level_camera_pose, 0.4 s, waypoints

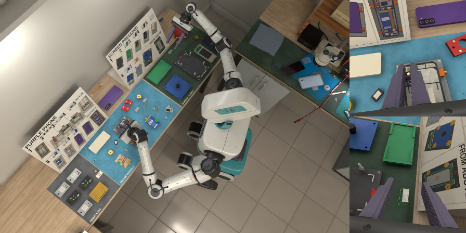R 113 1630 1006, -39 76 -53, -80 0 60, 56. L -193 1663 453, -51 77 38, 59 0 81, 11. Base. Camera 2499, 8 95 30, 100 -8 0
R528908501461576447420500560056 L452916363449577538559500581011 B500500500

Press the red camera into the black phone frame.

R528908502 L452918364449577538559500580000
